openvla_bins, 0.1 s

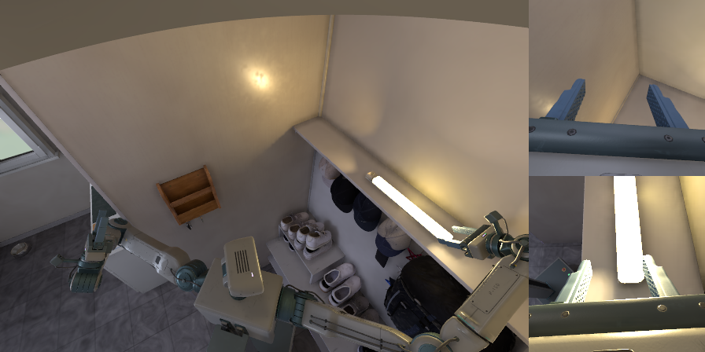R 612 195 785, -25 4 97, 86 -45 24, 62. L -515 132 761, 25 -97 1, 60 15 -79, 75. Camera 2445, -6 -68 -73

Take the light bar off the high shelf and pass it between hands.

129 127 132 128 129 129 143 128 128 123 131 130 128 174
